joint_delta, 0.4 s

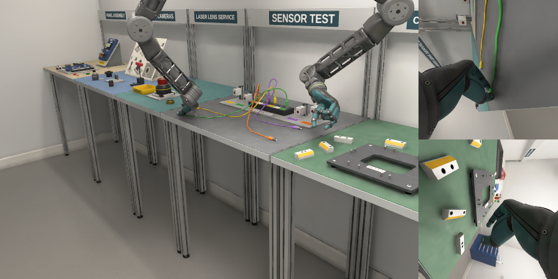R joints 32 40 -111 97 -107 91 -22, 1 -248 97, -79 17 -59, -22 -98 0, 15, tips 15 26 124, 15 68 125, 7 43 74, -10 40 66. L joints -18 38 -43 76 -62 -60 70, 264 451 12, 13 80 -59, -99 16 0, 2, tips 15 -35 125, 15 -59 127, 7 -44 74, -10 -40 66. Torso joints 674. Base. Camera -1339 -510 539, 84 43 -34, 44 -90 -6

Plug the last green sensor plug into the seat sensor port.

R500501500501500500501500t500500500i500500500m500500500r500500500 L499499499497502502500498t502478491i505525488m500500496r500500496 B500500500
